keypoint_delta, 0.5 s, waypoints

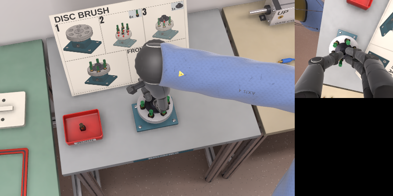R 16 1079 472, 0 100 0, -44 0 90, 4, tips 0 -13 176, 15 14 178, -15 15 178. Base. Camera 2098, -1 92 40, 100 1 0

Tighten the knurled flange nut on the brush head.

R501495499525499510475499492t500491501i500506500m500505499
